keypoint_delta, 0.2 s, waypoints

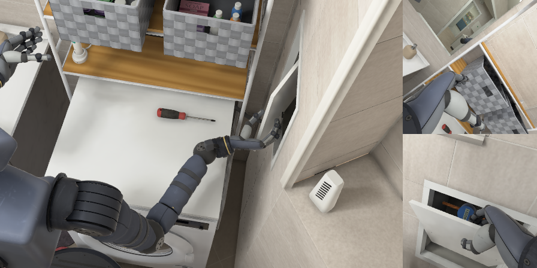R 267 1170 715, 54 -41 73, 80 0 -59, 36, tips 15 22 125, 21 72 125, 4 74 125, -12 74 122, -28 76 109. L -357 933 771, 91 4 42, 42 -20 -89, 96, tips 15 12 123, 21 -106 124, 4 -106 125, -13 -107 122, -28 -104 102. Camera 1442, 5 87 49, 100 -6 0

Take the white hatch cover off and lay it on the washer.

R507499507494500504502500500t500499500i500500500m500500500r500500500l500501500 L499500499500499499500499499
